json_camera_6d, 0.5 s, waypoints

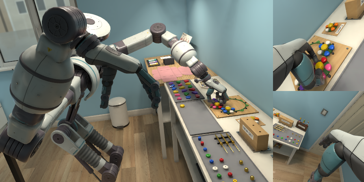R -21 28 598, 14 92 37, 98 -7 -19, 119, tips 21 -14 152, 30 130 154, 6 130 155. L 520 81 1400, 13 91 39, -91 -5 42, 13, tips 25 -34 134, 26 -79 135, 9 -56 79. Camera 1546, -13 -92 -37
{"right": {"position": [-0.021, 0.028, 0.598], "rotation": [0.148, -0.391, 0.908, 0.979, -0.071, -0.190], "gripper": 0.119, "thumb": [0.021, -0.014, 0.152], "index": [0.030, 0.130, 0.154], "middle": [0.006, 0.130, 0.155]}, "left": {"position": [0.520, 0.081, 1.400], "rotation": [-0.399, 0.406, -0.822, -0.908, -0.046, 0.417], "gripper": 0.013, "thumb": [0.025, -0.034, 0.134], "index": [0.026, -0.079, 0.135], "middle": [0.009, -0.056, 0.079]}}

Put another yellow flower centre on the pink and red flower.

{"right": {"position": [-0.021, 0.029, 0.598], "rotation": [0.148, -0.391, 0.908, 0.979, -0.070, -0.190], "gripper": 0.119, "thumb": [0.021, -0.014, 0.152], "index": [0.030, 0.130, 0.154], "middle": [0.006, 0.130, 0.155]}, "left": {"position": [0.522, 0.083, 1.399], "rotation": [-0.760, 0.339, -0.555, -0.638, -0.222, 0.738], "gripper": 0.000, "thumb": [0.024, -0.043, 0.130], "index": [0.027, -0.071, 0.132], "middle": [0.009, -0.056, 0.079]}}
